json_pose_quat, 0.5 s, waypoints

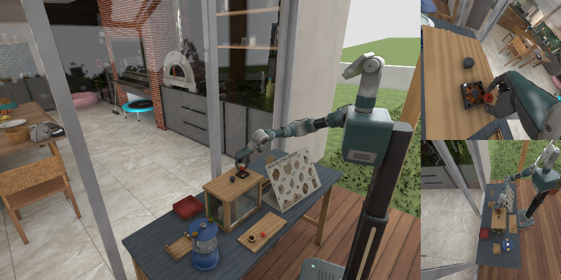R 605 40 1028, 2 -1 -100, 91 42 1, 15, tips 10 26 125, 22 67 126, 6 45 69, -10 42 62, -22 40 56. Base. Camera 178 1203 1803, 43 -79 -43, -89 -46 -5
{"arm": {"position": [0.605, 0.040, 1.028], "rotation": [0.010, 0.539, 0.842, 0.001], "gripper": 0.015, "thumb": [0.010, 0.026, 0.125], "index": [0.022, 0.067, 0.126], "middle": [0.006, 0.045, 0.069], "ring": [-0.010, 0.042, 0.062], "little": [-0.022, 0.040, 0.056]}, "base": [0.000, 0.000, 0.000]}

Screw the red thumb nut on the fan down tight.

{"arm": {"position": [0.605, 0.039, 1.029], "rotation": [0.005, 0.539, 0.842, 0.003], "gripper": 0.000, "thumb": [0.009, 0.043, 0.123], "index": [0.025, 0.049, 0.122], "middle": [0.006, 0.045, 0.068], "ring": [-0.010, 0.042, 0.061], "little": [-0.022, 0.040, 0.057]}}
